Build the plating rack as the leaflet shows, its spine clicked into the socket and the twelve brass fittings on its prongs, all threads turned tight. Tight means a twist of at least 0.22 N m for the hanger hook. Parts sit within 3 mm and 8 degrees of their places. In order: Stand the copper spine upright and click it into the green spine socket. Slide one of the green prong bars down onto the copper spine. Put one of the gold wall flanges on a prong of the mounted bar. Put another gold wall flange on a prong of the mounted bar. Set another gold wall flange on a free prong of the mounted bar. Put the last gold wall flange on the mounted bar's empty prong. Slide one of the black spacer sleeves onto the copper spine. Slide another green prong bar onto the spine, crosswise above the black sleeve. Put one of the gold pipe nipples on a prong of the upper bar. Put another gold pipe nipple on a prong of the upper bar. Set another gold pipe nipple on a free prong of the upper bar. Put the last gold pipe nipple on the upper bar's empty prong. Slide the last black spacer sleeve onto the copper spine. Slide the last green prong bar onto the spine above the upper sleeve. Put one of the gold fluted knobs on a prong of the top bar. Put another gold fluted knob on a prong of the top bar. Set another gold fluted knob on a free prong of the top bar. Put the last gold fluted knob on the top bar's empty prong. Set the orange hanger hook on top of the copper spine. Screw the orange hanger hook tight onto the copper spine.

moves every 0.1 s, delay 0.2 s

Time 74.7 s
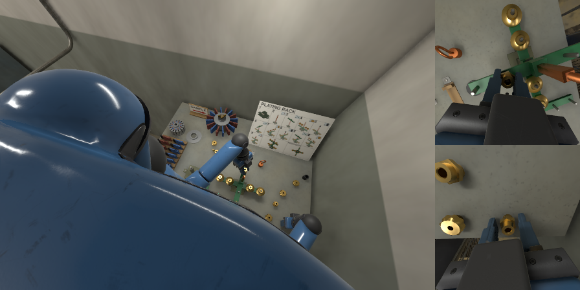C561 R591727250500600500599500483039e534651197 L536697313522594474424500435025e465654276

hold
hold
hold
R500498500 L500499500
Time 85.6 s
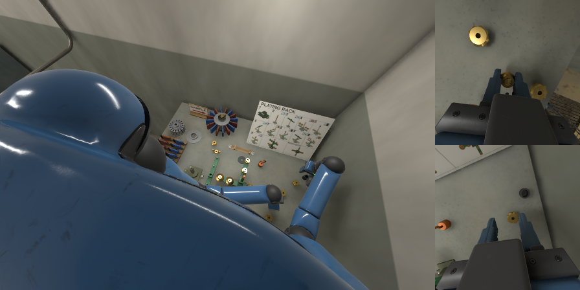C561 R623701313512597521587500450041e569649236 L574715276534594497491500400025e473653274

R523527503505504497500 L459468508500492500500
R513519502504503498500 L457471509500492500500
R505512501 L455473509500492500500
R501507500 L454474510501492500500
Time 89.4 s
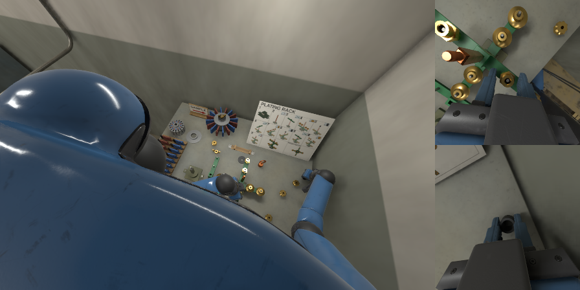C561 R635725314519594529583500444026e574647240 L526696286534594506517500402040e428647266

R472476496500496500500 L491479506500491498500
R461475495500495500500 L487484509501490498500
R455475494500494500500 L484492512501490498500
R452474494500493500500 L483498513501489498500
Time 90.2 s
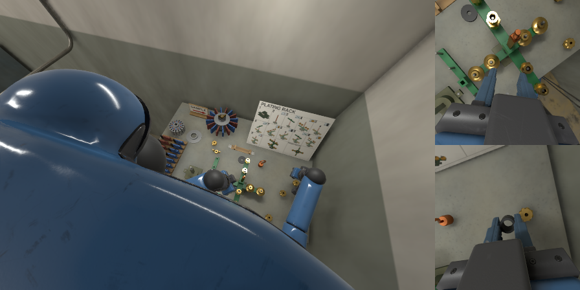C561 R603703310516594531590499457026e556653221 L515688295536591518546499411040e419642257

R451474494500492500500 L477515518503482497500
R451474495499492500500 L477515518502482497500
R451474495499492501500 L477516517503482497500
R451474494500492501500 L477517517503482498500
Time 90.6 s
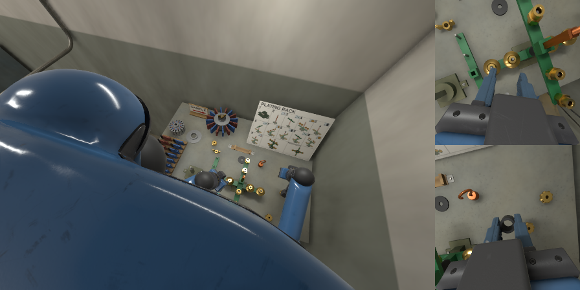C561 R584693307513594533594499467026e552654215 L506693302534589530566500425040e414638251

R451474494500492501500 L477519517503482498500
R451474495500493501500 L477521517504482498500
R450474494500493501500 L479523516504483498500
R450474494500493501500 L482524514503485499500
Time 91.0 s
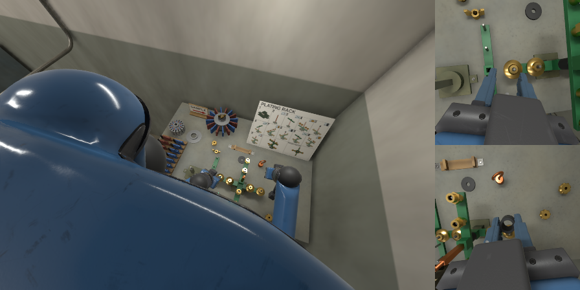C561 R560680304508594534598499479026e551654211 L494703310526586544586500448040e415634241

R452474495500493500500 L487523510502488499500
R454475496499494500500 L492519506502491499500
R460481496499495501500 L496513503501495500500
R470491497500496501500 L498508501
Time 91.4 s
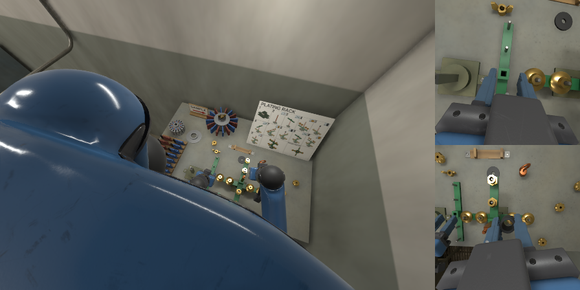C561 R542670302505594534599499488026e551654212 L489712315520584550593500464040e418635239

R482499498 L500505500
R493503499 L501504499
R499505500 L501503499
R500505500
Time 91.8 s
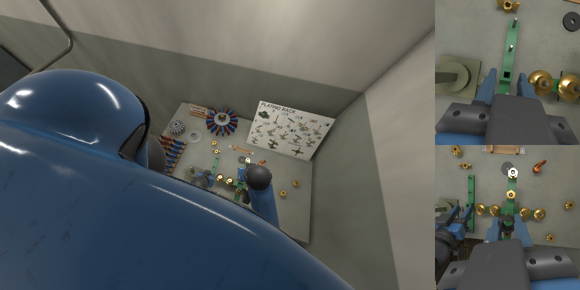C561 R531667300503594534600499492026e550654216 L488715315518584551594500467040e419636240

R500504500
hold
hold
hold
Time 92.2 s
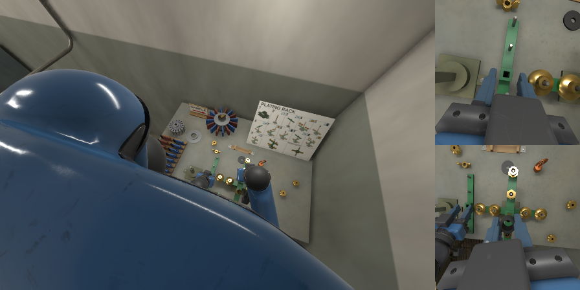C561 R531668300503594534600499492026e550654215 L488716315518584551594500467040e418636240

R500504500 L499516500500499499500
R500510501 L499531501
R500517501 L500528501
R500522500 L500518500
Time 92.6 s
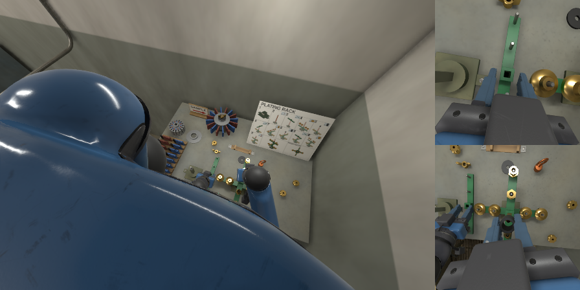C561 R531670301503594534600499492026e550654214 L488723315518584552595499468040e421638241

R500525499 L500508500
R500526499
R500526500 L500500499
R500525500
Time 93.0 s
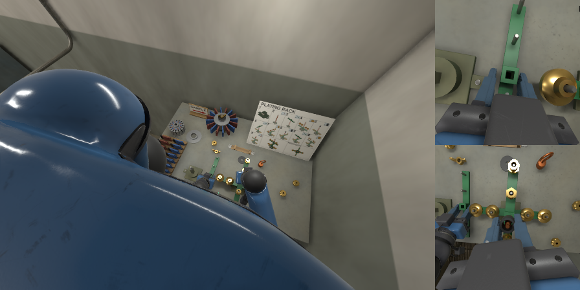C561 R531681301503594534600499492026e552654209 L488727315518584551595499468040e422639242

R499520500
R500514500
R500506500
hold
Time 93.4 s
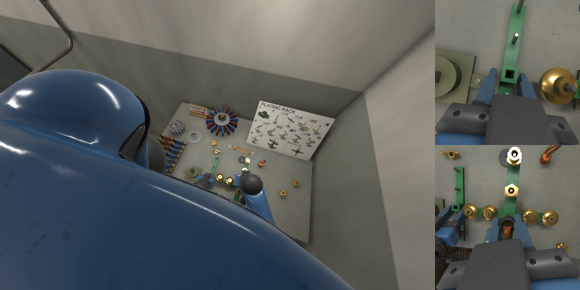C561 R531690301503594534600499492026e553654207 L488728315518584551595499468040e422639242

hold
R500500500500499500525 L500499500500500500475
hold
L500500500
hold
